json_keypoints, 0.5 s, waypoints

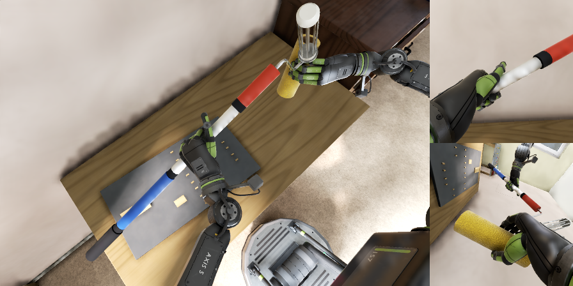R 578 -285 1124, 94 15 -30, -11 98 15, 54, tips 15 13 124, 21 83 125, 4 82 125, -13 82 122, -27 87 110. L 605 62 1122, 63 -62 -46, -72 -25 -65, 0, tips 64 -97 78, 21 -32 68, 5 -31 58, -11 -30 51, -28 -39 66. Base. Camera 387 213 1668, 29 -25 -92, -66 -76 0
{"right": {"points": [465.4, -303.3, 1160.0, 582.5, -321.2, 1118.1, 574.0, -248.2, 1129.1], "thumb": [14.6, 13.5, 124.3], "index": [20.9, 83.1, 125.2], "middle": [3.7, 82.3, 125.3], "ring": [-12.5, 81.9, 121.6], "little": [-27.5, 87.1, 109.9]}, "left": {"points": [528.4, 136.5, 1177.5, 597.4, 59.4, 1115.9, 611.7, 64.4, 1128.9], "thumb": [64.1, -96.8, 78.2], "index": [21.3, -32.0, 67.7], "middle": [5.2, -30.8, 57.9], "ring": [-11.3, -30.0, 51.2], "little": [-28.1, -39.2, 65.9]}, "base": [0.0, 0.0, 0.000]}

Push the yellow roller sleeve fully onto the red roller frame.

{"right": {"points": [446.9, -360.9, 1178.9, 568.0, -361.2, 1153.6, 552.9, -303.3, 1151.3], "thumb": [14.4, 49.4, 114.3], "index": [20.6, 62.6, 122.3], "middle": [3.8, 69.7, 123.1], "ring": [-12.2, 76.6, 121.2], "little": [-27.9, 88.5, 109.4]}, "left": {"points": [534.1, 126.6, 1077.5, 611.8, 73.0, 1002.6, 624.7, 74.3, 1017.8], "thumb": [64.6, -95.0, 79.9], "index": [21.5, -33.0, 63.2], "middle": [5.2, -34.8, 56.5], "ring": [-11.5, -31.4, 48.8], "little": [-28.6, -40.5, 62.5]}, "base": [0.0, -0.2, 0.000]}
